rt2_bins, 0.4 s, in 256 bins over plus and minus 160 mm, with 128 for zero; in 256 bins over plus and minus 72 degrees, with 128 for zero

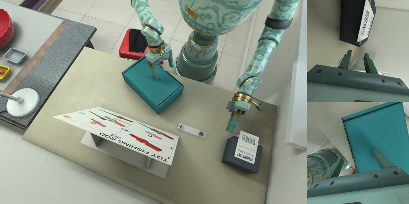R 363 65 882, 0 34 -94, 100 2 1, 90. L 327 459 861, 82 43 -37, 33 16 93, 37. Base. Camera 670 422 1581, -22 -34 -92, -78 62 -4

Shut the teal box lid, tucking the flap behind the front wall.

0 128 128 128 128 128 128 46 71 150 145 128 128 128 168 128 128 128
